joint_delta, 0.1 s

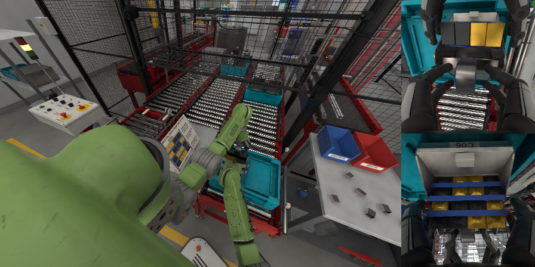R joints -51 17 0 87 133 71 106, 544 207 199, 73 26 -63, -33 94 0, 126, tips 18 -85 141, 18 84 141, -18 84 141, -18 -84 141. L joints 7 20 49 38 138 136 53, 613 231 250, 1 -14 -99, -33 94 -14, 57, tips 19 37 146, 18 -37 146, -18 -37 147, -18 37 147. Torso joints 845. Base. Head 43 46. Camera 93 57 893, 51 47 -72, 68 -73 0

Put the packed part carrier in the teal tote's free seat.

R501500500500501499500500t500508505i500494504m500494504r500506504 L500501499499501499500495t500495500i500505500m500506500r500494500 B500500500
